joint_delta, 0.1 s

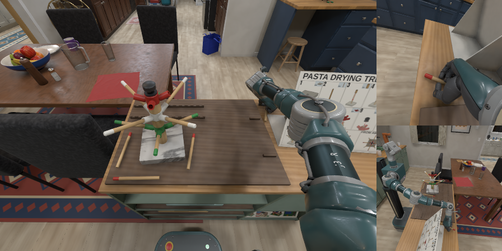R joints 81 29 -105 35 59 -80 136, 709 -426 -4, 32 -13 -94, -38 -92 0, 4, tips 18 33 106, 18 61 108, 6 44 74, -10 40 66, -21 39 60. Torso joints 617. Base. Head 0 50. Camera 131 -3 534, 64 0 -77, 0 -100 0

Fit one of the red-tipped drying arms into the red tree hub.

R498499499498500501500497t500502500i501496500m500500500r500500500l500500499 B500500500 E499500
